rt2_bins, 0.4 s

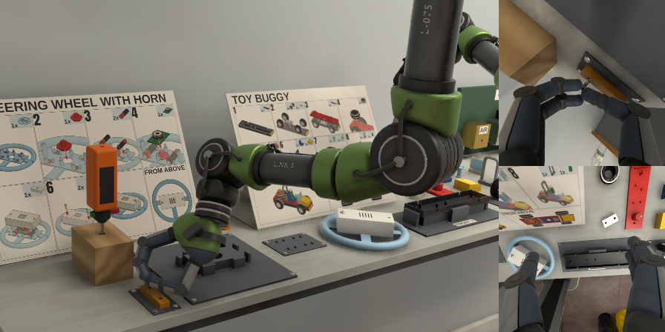R 618 -139 193, 14 5 -99, 30 -95 0, 126, tips 0 -75 146, 12 74 147, -12 74 147. L 291 543 23, 1 77 -64, -73 -43 -53, 0, tips 0 8 129, 12 -8 131, -12 -5 129. Base. Camera -691 721 524, 90 -32 -28, -31 -95 7

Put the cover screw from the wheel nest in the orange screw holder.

0 128 128 128 128 128 128 0 128 128 128 128 128 128 128 128 128 128 126 128 128 128 128 254 128 128 128 128 128 128 128 128 128 128 128 128
